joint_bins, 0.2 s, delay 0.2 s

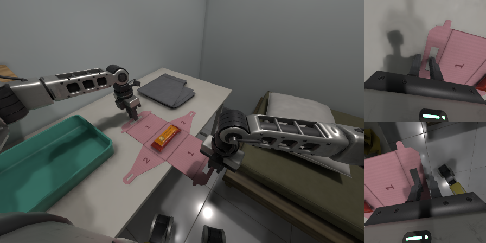R joints 72 28 -90 119 -108 91 -65, 325 -57 14, 1 0 -100, -41 -91 0, 22. L joints 78 53 -88 80 84 -81 4, 502 334 15, 0 0 -100, -41 -91 0, 23. Torso joints 336. Base. Head 11 46. Camera 119 16 431, 68 14 -72, 20 -98 0

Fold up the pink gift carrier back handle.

128 128 128 128 128 128 128 50 128 128 128 128 128 128 128 52 128 128 128 128 128 128
